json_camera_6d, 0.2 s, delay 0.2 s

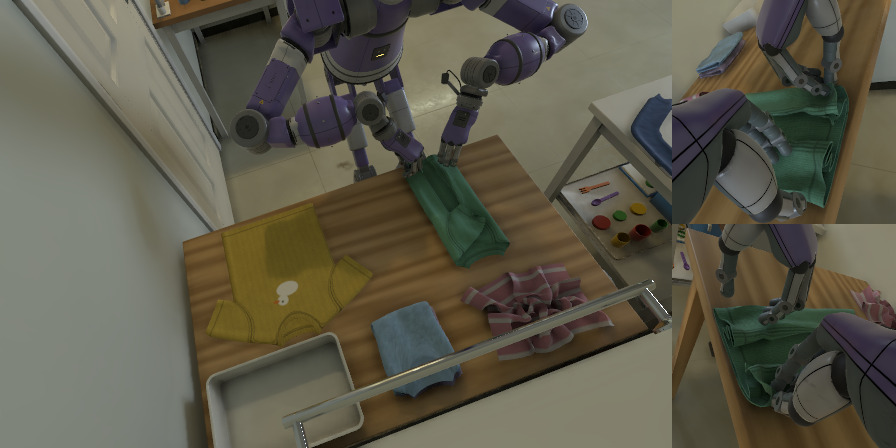R 200 -161 1037, 12 49 86, 89 34 -32, 0, tips 15 43 123, 22 55 125, 4 54 125, -12 51 122. L 313 -197 1041, 9 54 84, 46 -77 44, 40, tips 15 -20 124, 21 -74 125, 4 -74 125, -13 -75 122. Base. Camera 872, -11 -49 -86
{"right": {"position": [0.200, -0.161, 1.037], "rotation": [0.449, -0.800, 0.397, 0.886, 0.340, -0.315], "gripper": 0.000, "thumb": [0.015, 0.043, 0.123], "index": [0.022, 0.055, 0.125], "middle": [0.004, 0.054, 0.125], "ring": [-0.012, 0.051, 0.122]}, "left": {"position": [0.313, -0.197, 1.041], "rotation": [-0.884, -0.345, 0.316, 0.459, -0.771, 0.442], "gripper": 0.040, "thumb": [0.015, -0.020, 0.124], "index": [0.021, -0.074, 0.125], "middle": [0.004, -0.074, 0.125], "ring": [-0.013, -0.075, 0.122]}, "base": [0.000, 0.000, 0.000]}

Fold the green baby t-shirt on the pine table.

{"right": {"position": [0.199, -0.161, 1.036], "rotation": [0.449, -0.800, 0.397, 0.886, 0.340, -0.315], "gripper": 0.000, "thumb": [0.018, 0.058, 0.116], "index": [0.021, 0.045, 0.121], "middle": [0.005, 0.050, 0.123], "ring": [-0.012, 0.051, 0.122]}, "left": {"position": [0.314, -0.191, 1.053], "rotation": [-0.888, -0.342, 0.308, 0.452, -0.775, 0.442], "gripper": 0.046, "thumb": [0.015, -0.016, 0.124], "index": [0.021, -0.077, 0.125], "middle": [0.004, -0.077, 0.125], "ring": [-0.013, -0.078, 0.122]}, "base": [0.000, 0.000, 0.000]}
